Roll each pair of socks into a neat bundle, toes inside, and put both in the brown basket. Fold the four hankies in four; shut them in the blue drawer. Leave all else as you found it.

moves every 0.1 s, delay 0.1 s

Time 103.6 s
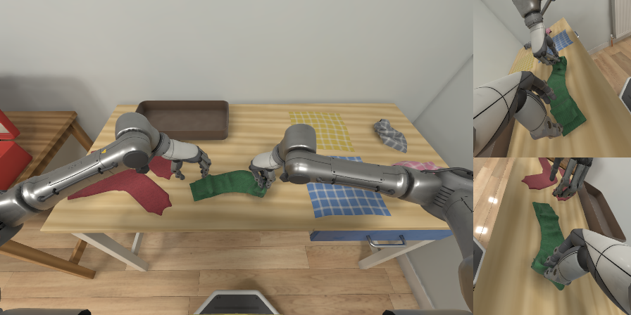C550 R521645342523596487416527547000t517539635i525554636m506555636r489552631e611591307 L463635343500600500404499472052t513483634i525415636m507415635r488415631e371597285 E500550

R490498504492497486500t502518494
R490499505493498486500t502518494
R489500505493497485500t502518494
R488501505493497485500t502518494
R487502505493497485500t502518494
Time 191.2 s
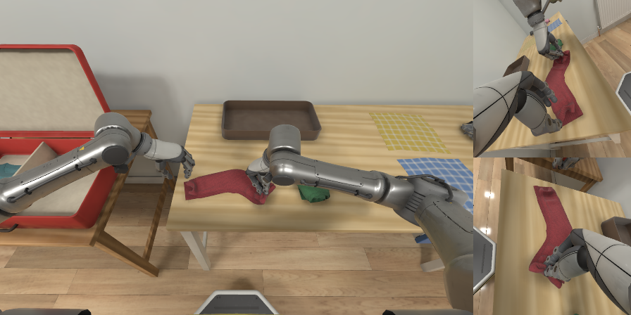C550 R521647337535590474429543555000t517542636i526555636m507556636r488552631e604602305 L451635344500600500404500473036t514476635i525423636m506423635r488423631e363591279 E500550

R493500505490498487500t502520493
R493501505490498487500t502520493
R492502505490498487500t502520493e469481527
R492503505491498487500t502520493e470475527
R494502504493499489500t502520493e474479521
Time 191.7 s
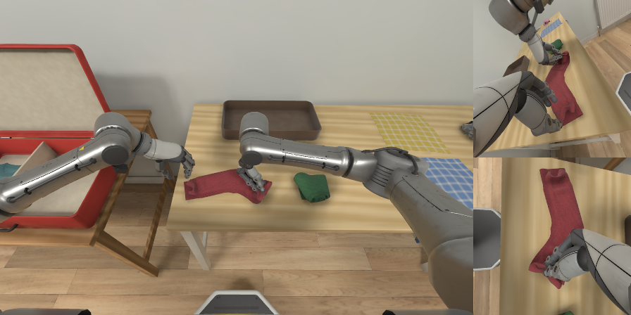C550 R518647339557572460442570542000t517542636i526555636m507556636r488552631e587593319 L451635343500600500404500473036t514476635i525423636m506423635r488423631e363591279 E500550

R496501502495500493500t502520493e480487513
R499500501497500497500t502520493e490494506
Rt502520493
Rt502520493
Rt502520493
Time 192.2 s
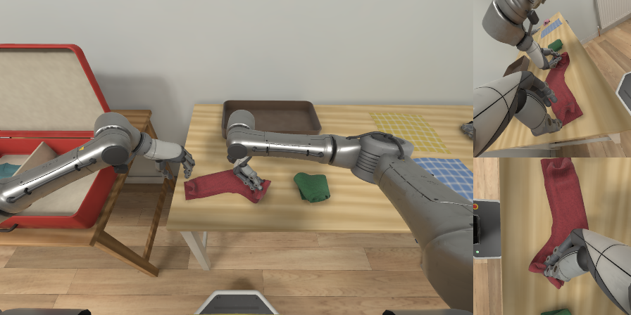C550 R517648340562565456447576538000t517542636i526555636m507556636r488552631e582589323 L451635343500600500404500473036t514476635i525423636m506423635r488423631e363591278 E500550

Rt502520493
Rt502520493
Rt502520493
Rt502520493
Rt502520493
Rt502520493
Rt502520493
Rt502520493
R501501499t502520493
R501502499t502520493
R500504500500499500500t502520493
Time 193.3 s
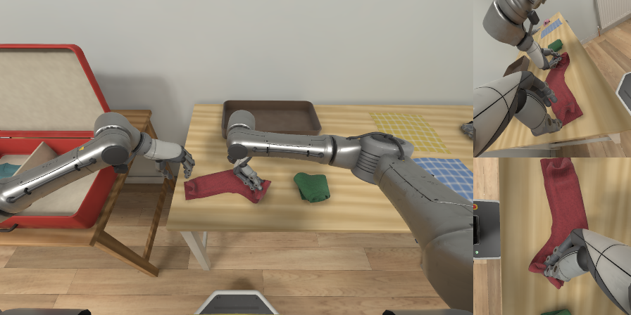C550 R517648340562566456447576538000t517542636i526555636m507556636r488552631e582589322 L451635343500600500404500473036t514476635i525423636m506423635r488423631e363591278 E500550

R498506501t502520493
R497506501500499500500t502520493
R496506501501498500500t502520493
R496505502t502520493
R495504502501498501500t502520493
